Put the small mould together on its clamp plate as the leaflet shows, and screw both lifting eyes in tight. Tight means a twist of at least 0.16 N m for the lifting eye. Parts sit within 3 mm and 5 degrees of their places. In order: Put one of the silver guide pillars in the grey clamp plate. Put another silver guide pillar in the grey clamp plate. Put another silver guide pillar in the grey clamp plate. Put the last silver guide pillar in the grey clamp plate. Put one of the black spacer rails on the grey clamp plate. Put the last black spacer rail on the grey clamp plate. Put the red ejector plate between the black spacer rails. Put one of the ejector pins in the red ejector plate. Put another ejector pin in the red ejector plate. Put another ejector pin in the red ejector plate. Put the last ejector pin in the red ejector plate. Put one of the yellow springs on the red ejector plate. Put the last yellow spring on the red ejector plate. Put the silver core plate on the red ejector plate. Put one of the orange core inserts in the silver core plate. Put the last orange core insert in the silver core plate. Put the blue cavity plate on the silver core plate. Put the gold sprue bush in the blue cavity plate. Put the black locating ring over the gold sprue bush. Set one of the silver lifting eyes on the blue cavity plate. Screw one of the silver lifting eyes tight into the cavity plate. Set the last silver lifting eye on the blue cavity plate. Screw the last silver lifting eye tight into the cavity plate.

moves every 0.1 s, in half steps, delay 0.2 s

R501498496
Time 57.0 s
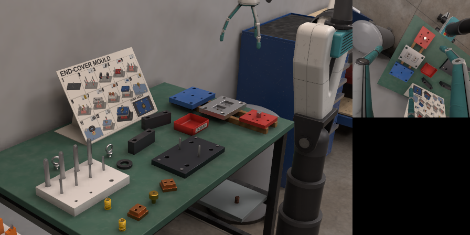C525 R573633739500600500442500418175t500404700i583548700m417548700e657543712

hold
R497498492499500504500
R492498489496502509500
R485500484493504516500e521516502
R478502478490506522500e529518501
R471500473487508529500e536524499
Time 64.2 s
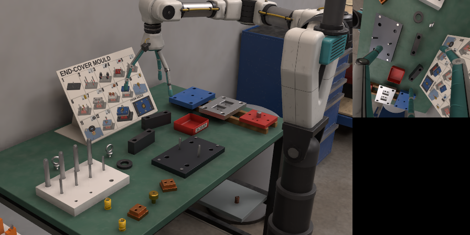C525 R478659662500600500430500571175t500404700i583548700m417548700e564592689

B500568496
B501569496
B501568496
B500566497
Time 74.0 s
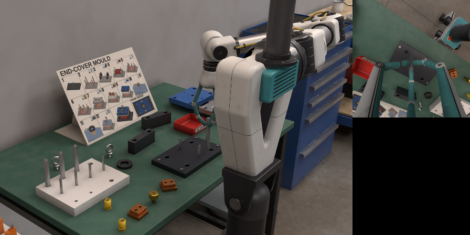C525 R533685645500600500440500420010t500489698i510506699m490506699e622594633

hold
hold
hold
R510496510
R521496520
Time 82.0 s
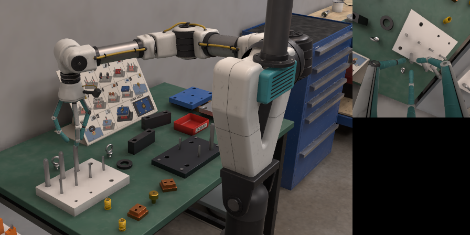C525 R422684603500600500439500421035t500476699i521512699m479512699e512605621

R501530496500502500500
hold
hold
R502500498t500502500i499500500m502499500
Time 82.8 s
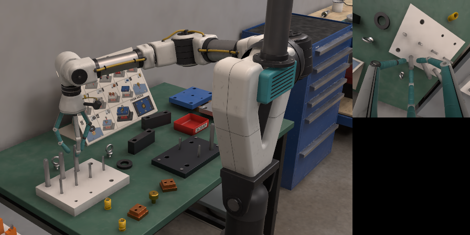C525 R422692603500600500439500421030t500479699i519511699m482511699e512608620

Rt500504500i497499500m504498500
Rt500504500i497499500m504497500
Rt500504500i497498500m503497500
Rt500504500m504498500
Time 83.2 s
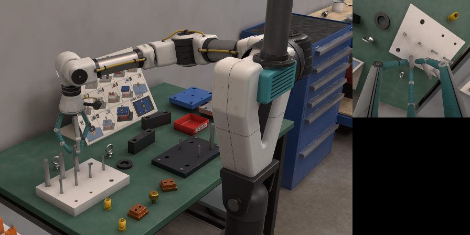C525 R422692603500600500439500421020t500484699i515509699m487508699e512608620

Rt500504500i497498500m504498500
Rt500499500i497498501m499500500
Rt500502499i497498499m503497498
Rt500509497i490494496m512493495
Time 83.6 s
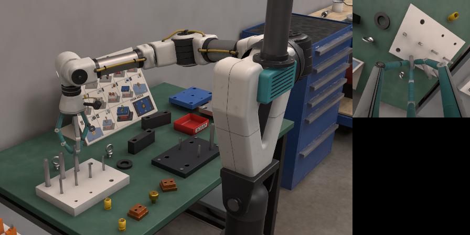C525 R422692603500600500439500421014t500488700i513508699m490506700e512608620

Rt500513496i488493495m516492494
Ri488493495
Ri487493495
Rm513492495
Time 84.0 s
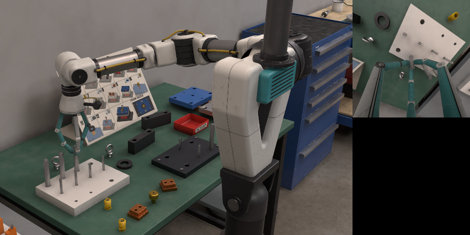C525 R422692603500600500439500421011t500489699i512507699m491506699e512608620

R499488496
R499470496
R499452496
R502438498e502466508
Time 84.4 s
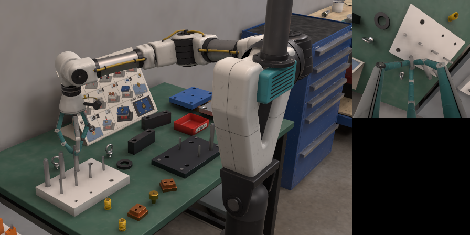C525 R422691603500600500439500421011t500489699i512507699m491506699e512608620

R504422499i486491494m515491494
R506400501t500512495i484490493m517490493
R527396512t500514495i482489492m519489492
R558412530t500515494i481489491m519489491
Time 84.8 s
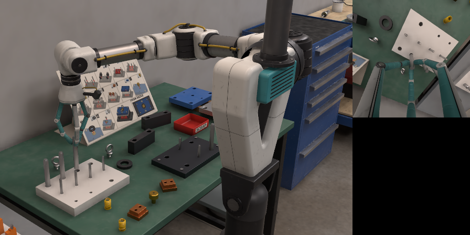C525 R422679603500600500439500421011t500489699i512507699m491505699e513601622

R591442550i481488491e586472563
R610470564e603488567
R618486568e613490565
R622494569
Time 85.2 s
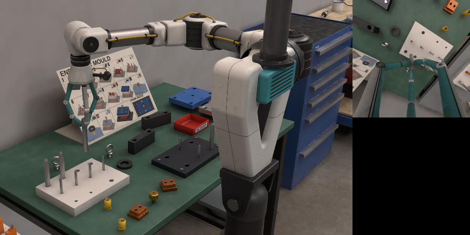C525 R434668610499600500439500421010t500490698i512507699m491505699e525596631

R621496567
R621496567
R621496567
R621496567
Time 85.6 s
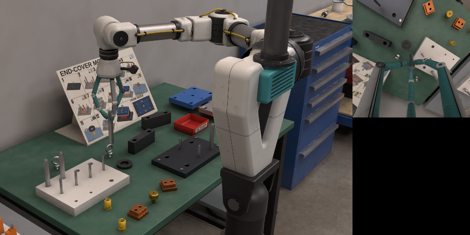C525 R452668621499600500439500421010t500490698i512507699m491505699e540596638

R621496567e624496522
R621498567e626492515
R621498567t500513495i480488491m520490492e623492508
R619496568e623492501
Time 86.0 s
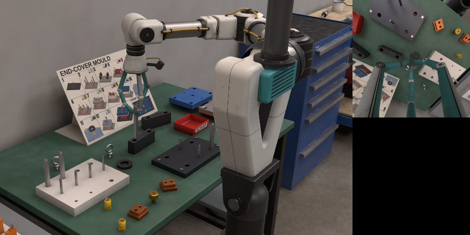C525 R474668634499600500439500421010t500490698i512507699m491505699e566595645

R619496568e624492495
R621496567
R621498567
R621498567
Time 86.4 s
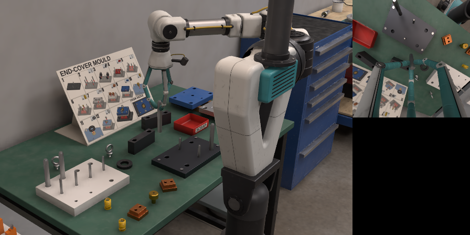C525 R494668646499600500439500421010t500490698i512507699m491505699e587594644

R608520560
R584556547
R556582531
R528590514
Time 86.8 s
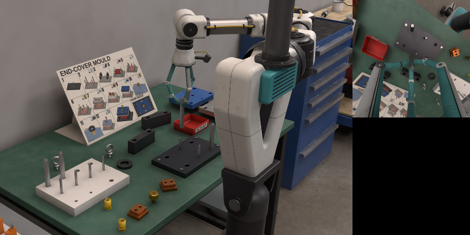C525 R511670656499600500439499421010t500490698i512507699m491505699e600594642

R511570504
R503542497
hold
hold
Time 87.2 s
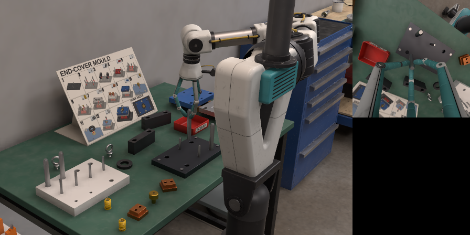C525 R516684659500600500439500421010t500490698i512507699m491505699e605597640

hold
hold
R505496505
R512496516
